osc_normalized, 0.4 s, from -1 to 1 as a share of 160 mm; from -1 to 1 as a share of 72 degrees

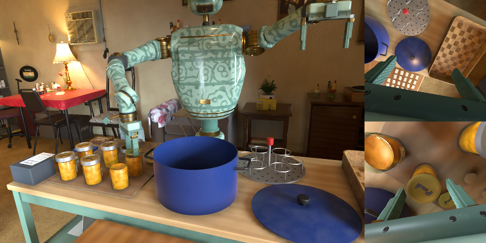R 556 -236 898, 0 0 -100, -74 -68 -1, 80. L 522 435 1263, 0 0 -100, 0 100 0, 110. Base. Camera 1428 199 1282, -93 -24 -28, -23 97 -5

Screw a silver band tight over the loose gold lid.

[-0.251, -0.103, 0.153, 0.000, 0.000, 0.069, -0.52, 0.000, 0.000, 0.000, 0.000, 0.000, 0.000, -1.00, 0.000, 0.000, 0.000]
